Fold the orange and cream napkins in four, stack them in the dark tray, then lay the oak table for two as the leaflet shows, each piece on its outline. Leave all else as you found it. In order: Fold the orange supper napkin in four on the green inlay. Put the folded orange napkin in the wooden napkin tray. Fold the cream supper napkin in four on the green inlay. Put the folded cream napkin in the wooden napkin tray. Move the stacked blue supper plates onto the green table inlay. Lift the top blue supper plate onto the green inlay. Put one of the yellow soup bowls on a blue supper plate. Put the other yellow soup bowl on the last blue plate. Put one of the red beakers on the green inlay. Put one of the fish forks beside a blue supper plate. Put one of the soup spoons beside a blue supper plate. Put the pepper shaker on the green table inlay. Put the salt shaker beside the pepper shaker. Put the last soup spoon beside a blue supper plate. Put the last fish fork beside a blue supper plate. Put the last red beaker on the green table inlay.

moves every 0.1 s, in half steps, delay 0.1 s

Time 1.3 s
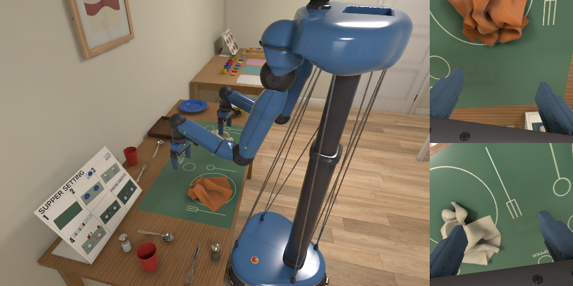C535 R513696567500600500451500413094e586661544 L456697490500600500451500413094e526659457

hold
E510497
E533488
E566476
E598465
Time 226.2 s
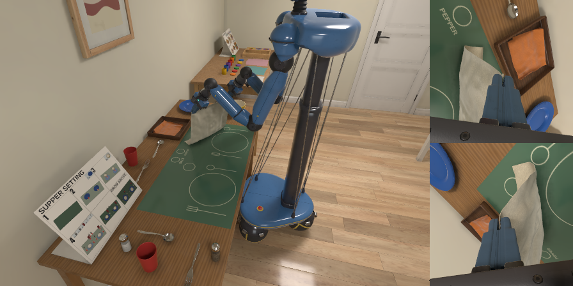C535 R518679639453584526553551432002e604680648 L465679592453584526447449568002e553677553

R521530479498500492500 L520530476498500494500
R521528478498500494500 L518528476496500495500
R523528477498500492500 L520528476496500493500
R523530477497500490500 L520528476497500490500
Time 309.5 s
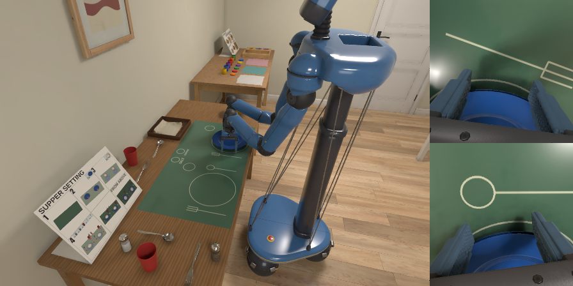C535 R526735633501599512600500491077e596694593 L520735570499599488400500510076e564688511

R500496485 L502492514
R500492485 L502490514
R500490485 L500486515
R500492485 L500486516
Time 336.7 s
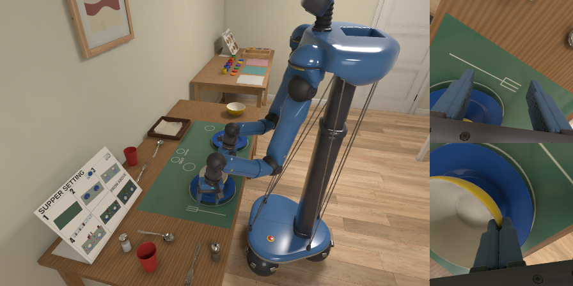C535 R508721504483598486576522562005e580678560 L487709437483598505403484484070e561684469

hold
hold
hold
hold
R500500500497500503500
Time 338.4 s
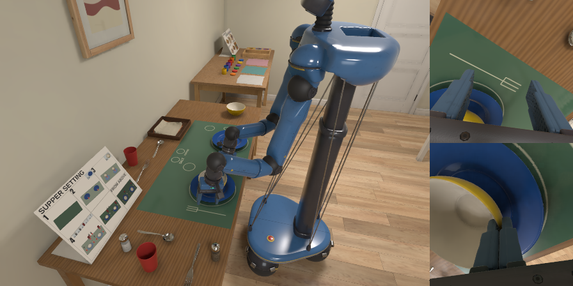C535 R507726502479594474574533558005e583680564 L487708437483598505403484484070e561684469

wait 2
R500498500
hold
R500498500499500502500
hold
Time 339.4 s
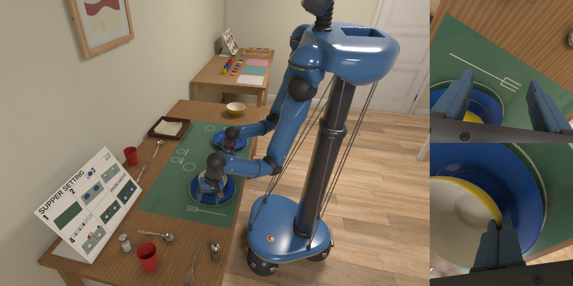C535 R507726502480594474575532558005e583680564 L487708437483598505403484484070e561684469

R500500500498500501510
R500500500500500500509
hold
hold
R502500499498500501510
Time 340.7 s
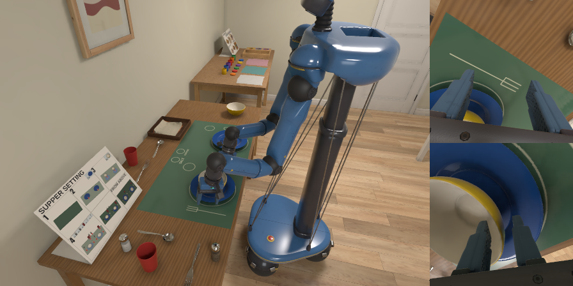C535 R507726502480594473575533558030e583680564 L487708437483598505403484484070e561684469

hold
hold
R500498500
R502488501
R505474505
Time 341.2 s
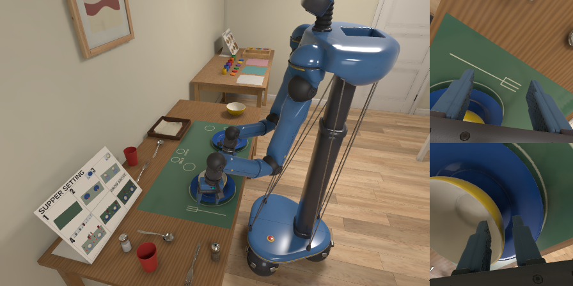C535 R507726502480594473575532558030e583680564 L487708437483598505403484484070e561684469

R511458516502504499500
R515450531502508499500
R517458553504512501500
R519470574507518502503
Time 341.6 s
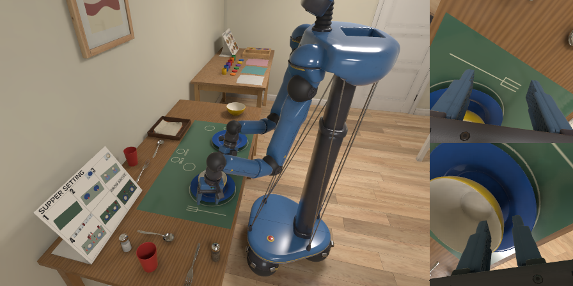C535 R508719504479594474576532557030e585681565 L487708437483598505403484484070e561684469

R521478588507522502500
R524484599506522500500
R524490601506522500500
R524494599507522502500
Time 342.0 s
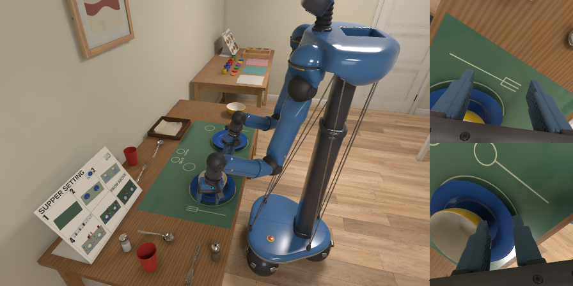C535 R513713521475595481583531547031e593685573 L487708437483598505403484484070e561684469

R525498595504518501500
R524498591502514499500
R524498591502514499500
R525500590500514500500
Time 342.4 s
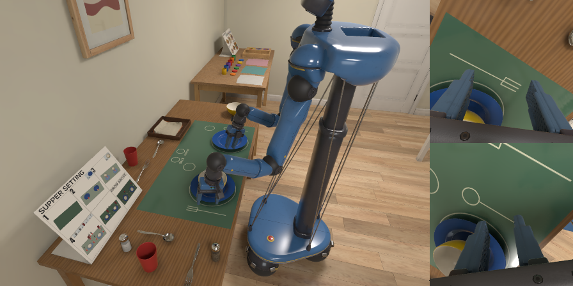C535 R519711545472595488589531534033e603687581 L487708437483598505403484484070e561684469

R525500589500514500500
R525498589502514501500
R525498589502516501500
R525500589500516500500
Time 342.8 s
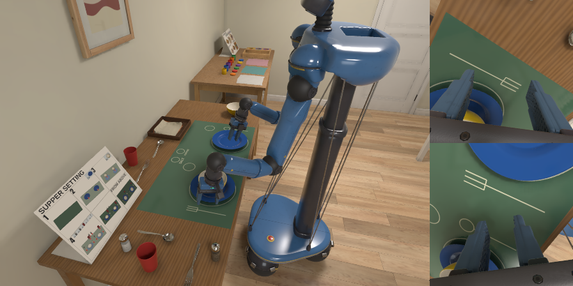C535 R524711565470595491592531525033e613687585 L487708437483598505403484484070e561684469

R525500589500514500500
R525500590502514501503
R525500590502514501500
R525500589502514499500
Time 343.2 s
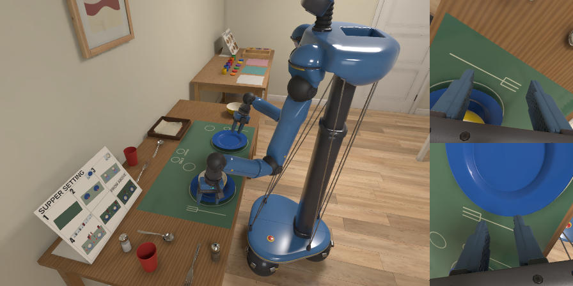C535 R529710582469595494594532515033e622687584 L487708437483598505403484484070e561684469

R525500590502514499500
R524500591502514499500
R523500589502514499500
R523500589500514500500
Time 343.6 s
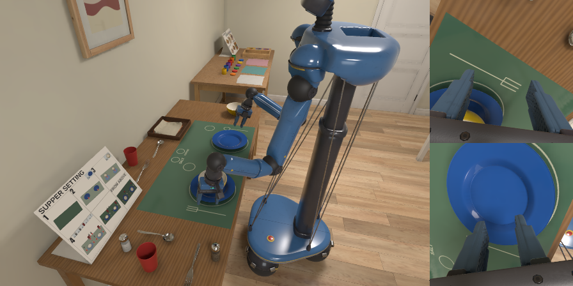C535 R536710605468595498595532504036e623687581 L487708437483598505403484484070e561684469

R524500591500512500500
R525502590502510499500
R525502590502510499500
R524502591502510499500
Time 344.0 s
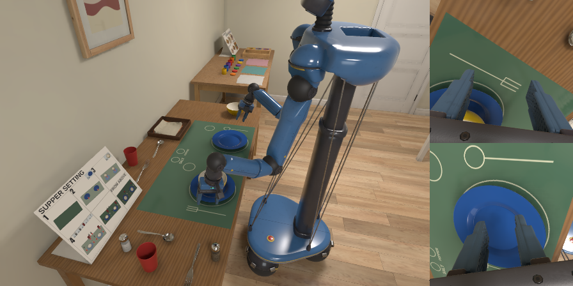C535 R541710624468595500595532495036e619687580 L487708437483598505403484484070e561684469

R524504591502508499500
R525504590502508499503
R525504590502510499500
R524504591502510499500
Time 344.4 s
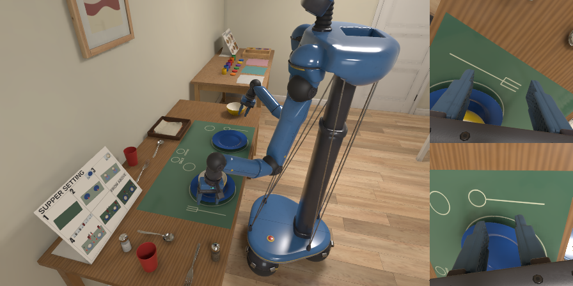C535 R547711644468595503594532489036e612687585 L487708437483598505403484484070e561684469

R524506591502510499500
R524506591502510499500
R525506589502510499500
R525506589499508498500
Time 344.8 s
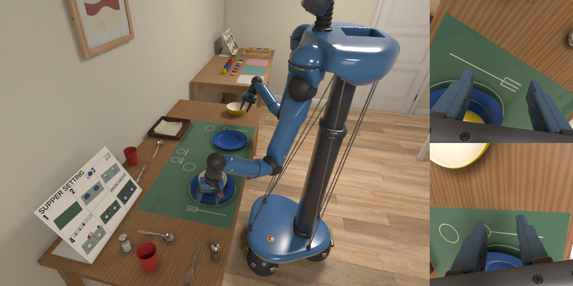C535 R552712664468595506593532482039e606687596 L487708437483598505403484484070e561684469

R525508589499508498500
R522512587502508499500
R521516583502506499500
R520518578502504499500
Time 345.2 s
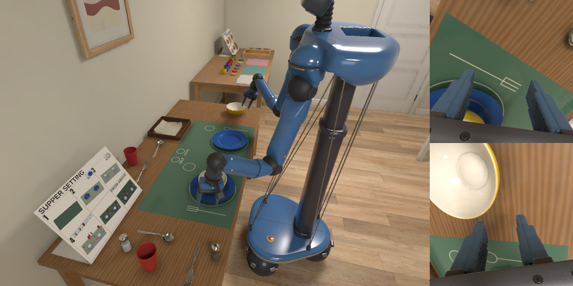C535 R557714681469595507592532477039e603684608 L487708437483598505403484484070e561684469

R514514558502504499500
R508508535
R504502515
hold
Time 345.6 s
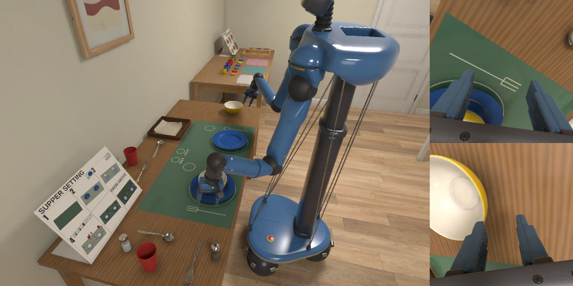C535 R561718696469595508591532474039e602681618 L487708437483598505403484484070e561684469

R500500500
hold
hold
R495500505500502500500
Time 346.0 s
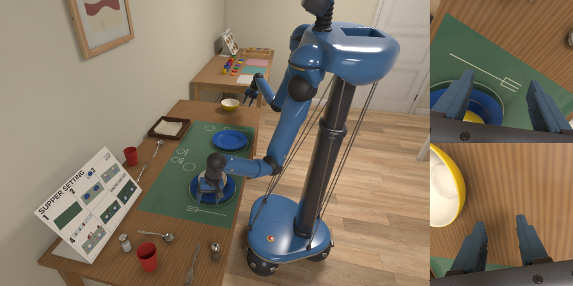C535 R561718697469595509591532474039e602681618 L487708437483598505403484484070e561684469

R487500514500506500500
R479498522500510500500
R473498530501514502500
R470500533501516502500
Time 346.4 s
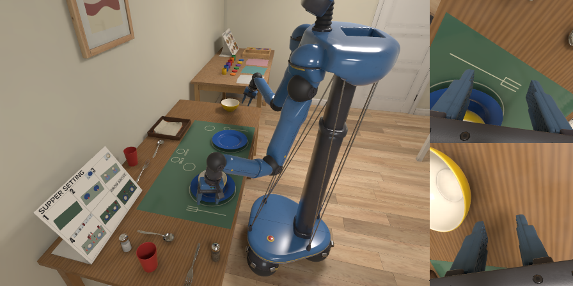C535 R558718700470595510590532470039e600679620 L487708437483598505403484484070e561684469

R470500533500516500500
R473502528500516500500
R475502524501516502500
R481500520502514501500
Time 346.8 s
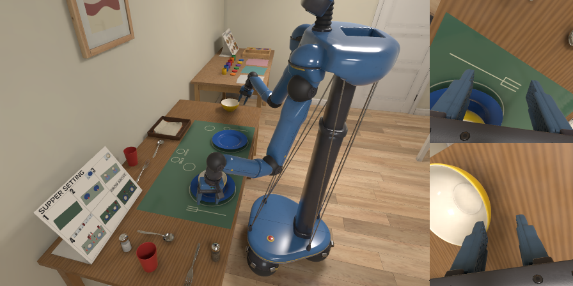C535 R552718707471595513585532459039e597676626 L487708437483598505403484484070e561684469

R483504515502512499497
R486514510500508500500
R486524510500502500494
R490534507500500500500
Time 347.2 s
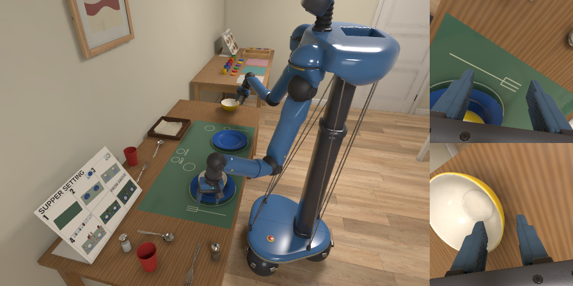C535 R548720711472595516581533452039e594675628 L487708437483598505403484484070e561684469

R493540504
R494532502
R498518501
R500508500
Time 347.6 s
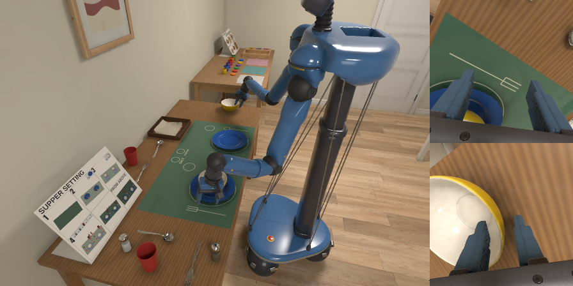C535 R546728712472595516581532452033e593674629 L487708437483598505403484484070e561684469

hold
hold
hold
R500498500500500500467
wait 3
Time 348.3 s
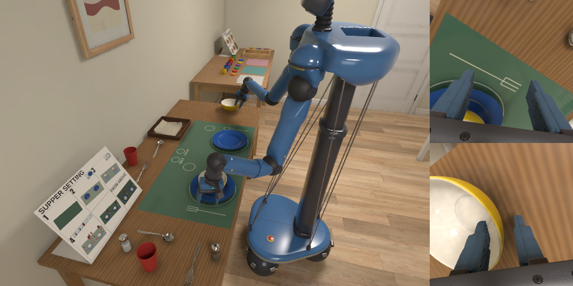C535 R546729712472595516581533452033e593674629 L487708437483598505403484484070e561684469

hold
hold
hold
hold
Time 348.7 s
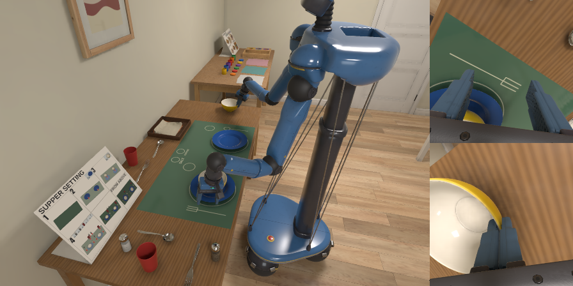C535 R546729712472595516581533452005e593674629 L487708437483598505403484484070e561684469

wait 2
R501490498
R503478495
R502462491
R501456481
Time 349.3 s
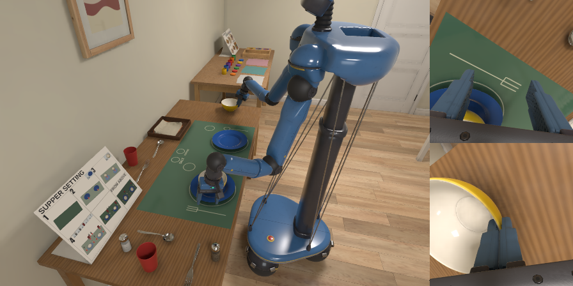C535 R546727712473595516582532452005e593674628 L487708437483598505403484484070e561684469

R501464468502498501500
R500476456501496502500
R497484447501496502500
R496486441501496502500
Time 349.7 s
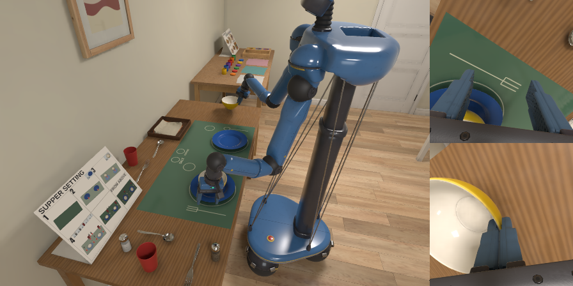C535 R546720705472595516582532453005e595677623 L487708437483598505403484484070e561684469

R496488433501496502500
R496488426501496502500
R495492423501496502500
R494494421500494500500
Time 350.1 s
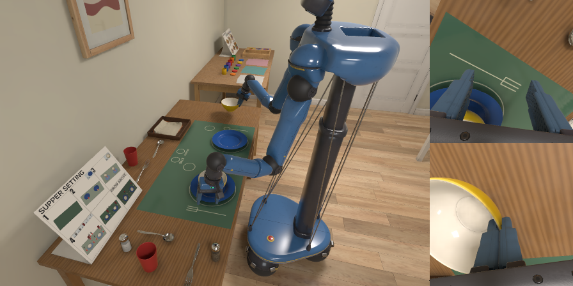C535 R545718690471595516583532455005e598682612 L487708437483598505403484484070e561684469

R495494424
R496496426501496502500
R494498429499494502500
R496498433499494502500
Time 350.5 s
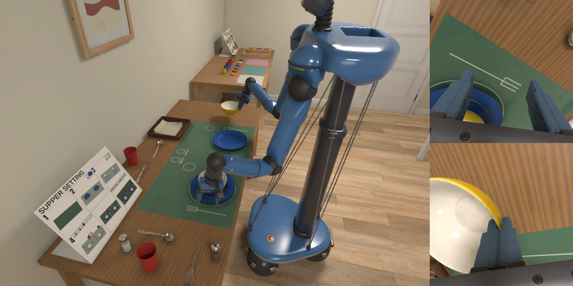C535 R544717673471595515585532458005e602686600 L487708437483598505403484484070e561684469

R498498434501496502500
R497498432501496502500
R497498430501494502500
R497498432501494502500
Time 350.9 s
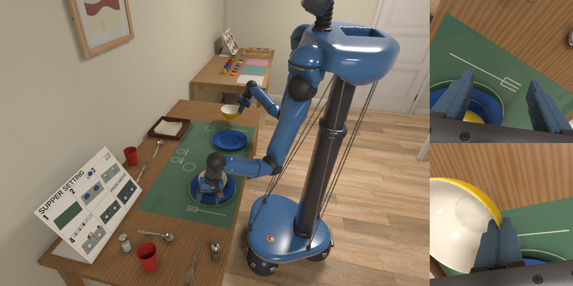C535 R543717658471595513586532462005e608687590 L487708437483598505403484484070e561684469

R497498432500494500500
R497498432500494500500
R497500430499496502500
R497500430499496502500
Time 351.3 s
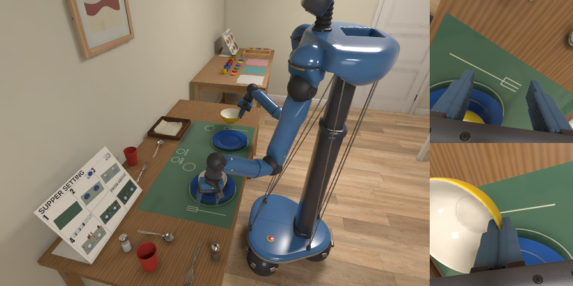C535 R543717642471595512588532466005e615687582 L487708437483598505403484484070e561684469

R497498432501494502500
R496498435501494502500
R496500435499494502500
R496500435499494502500
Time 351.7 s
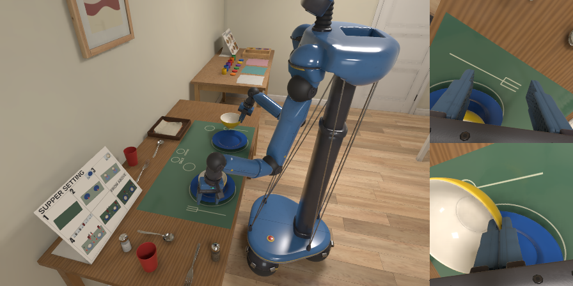C535 R542717627470595511589532469005e623686578 L487708437483598505403484484070e561684469

R494500435501494502500
R493500438501494502500
R493500440
R494504441499496502500
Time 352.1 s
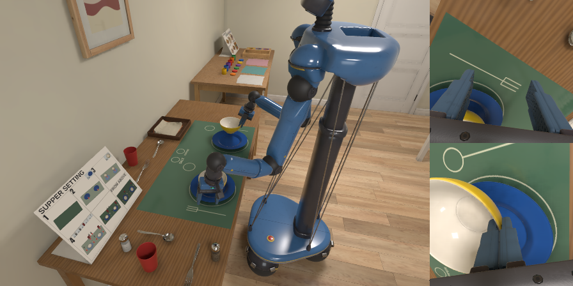C535 R541718612469595510591532473005e630685578 L487708437483598505403484484070e561684469

R493514446
R491524453
R495522466
R496516478
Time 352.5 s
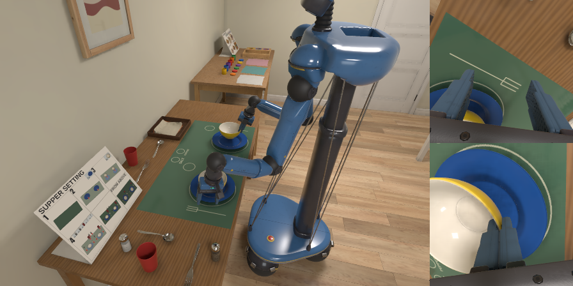C535 R539721600469595509591532474005e634685581 L487708437483598505403484484070e561684469

R499506490
hold
hold
hold
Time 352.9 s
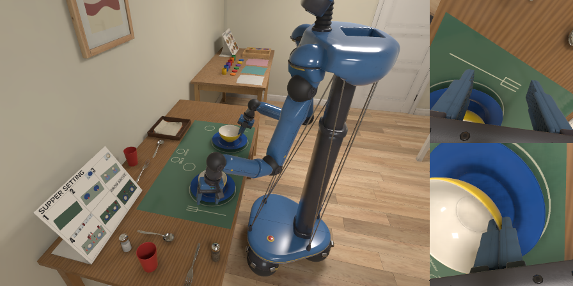C535 R539724598469595509591532474005e635684582 L487708437483598505403484484070e561684469

R498500501
hold
R500502500
R500506500
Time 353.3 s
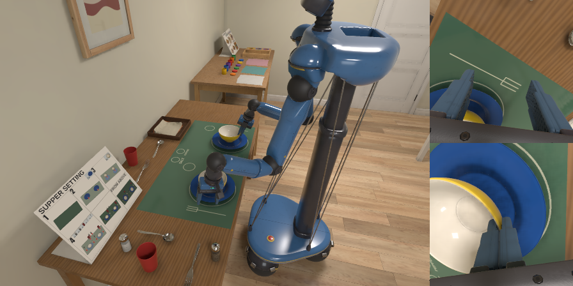C535 R538724598469595509591532474005e634685582 L487708437483598505403484484070e561684469

R500508500501498502500
R498506501
R498506501
R500506500
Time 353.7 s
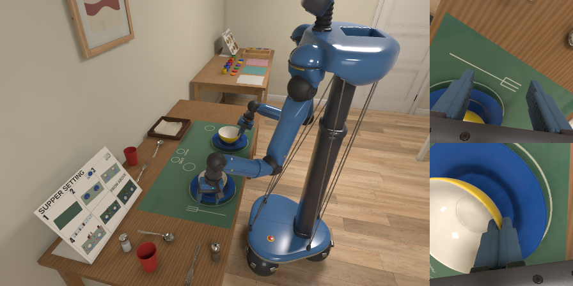C535 R538726598469595508591532475005e635684582 L487708437483598505403484484070e561684469

R500504500
hold
R500500500
R500500500501500502500
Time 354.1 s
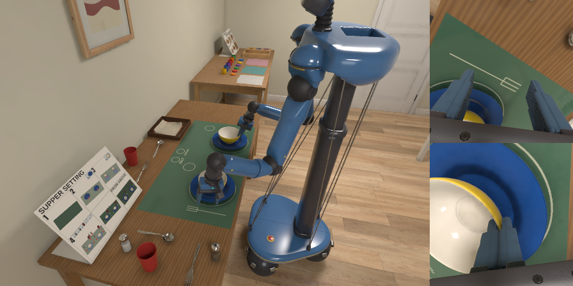C535 R538727598468594509591533475005e635684582 L487708437483598505403484484070e561684469

hold
hold
R500502500500500500510
R500502500500500500509
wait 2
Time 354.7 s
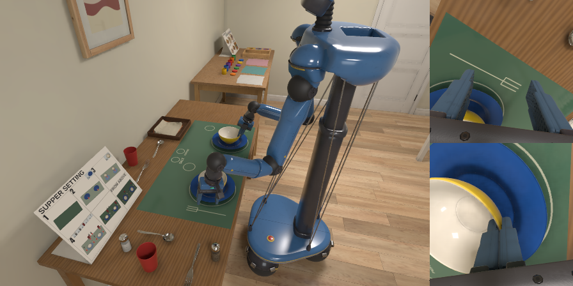C535 R538727598468594509591533475005e635684582 L487708437483598505403484484070e561684469

hold
hold
R500502500502500499510
hold
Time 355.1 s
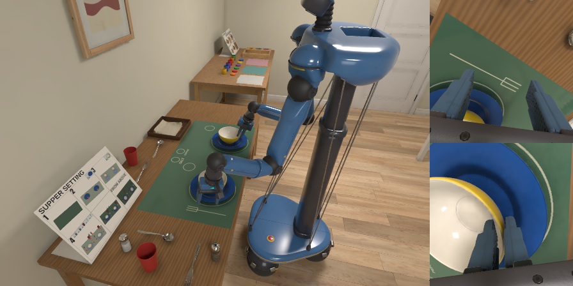C535 R538727598468594509591533475014e635684582 L487708437483598505403484484070e561684469

hold
hold
hold
hold
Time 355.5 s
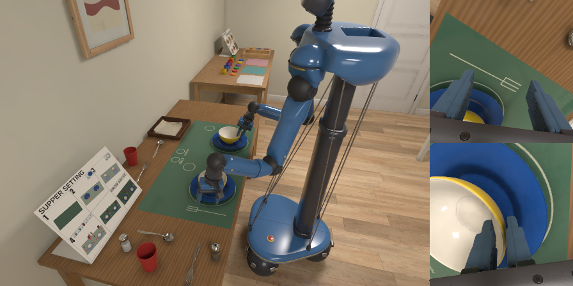C535 R538727598468594509591533475017e635684582 L487708437483598505403484484070e561684469

R500498500500500500506
hold
R500500500
hold
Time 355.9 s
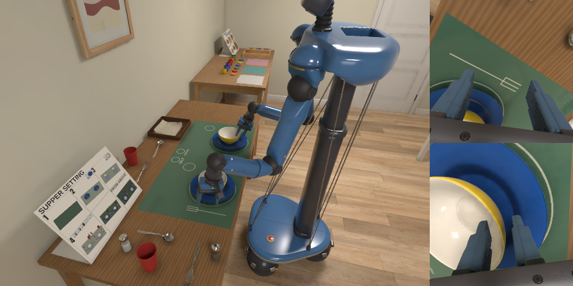C535 R538728598468594509591533475030e635684582 L487708437483598505403484484070e561684469

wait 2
R508486500 L500498500
R516468498498500501500 L501498502
R517450495 L497496505
R511438495498504501507 L495494512500502500495
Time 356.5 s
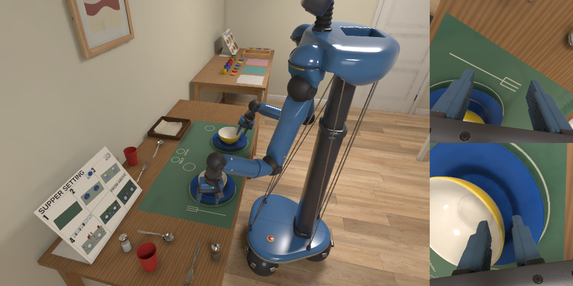C535 R540724597468594509591533475030e636684582 L487708437483598505403484484070e561684469

R486438496495512505500 L490490524501504504500
R457446495492520508514 L486488537500506508491
R429454491491522511500 L481484551500506508500
R407460489491524511520 L479482560500506508495
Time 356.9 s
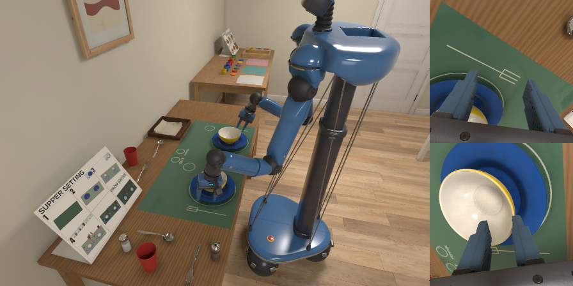C535 R537711596465593508587536466030e631685583 L485706442480598505403481486061e561684471

R399464489491524511500 L480484562502506508500
R401466488491524511505 L479484560502506508497
R409470486487524512500 L482484555500506508500
R415474487482524511506 L486484552500506506500
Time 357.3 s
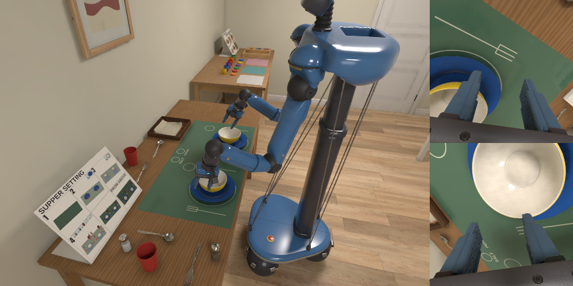C535 R518704594459591509577539450054e610687585 L481703454475597507403476490053e562685474

R418474488480524512500 L485484550500506506500
R420476487480524512505 L484486548500506506495
R418476488480524510500 L484486548500506506500
R418476488480524510506 L484486548499504504500
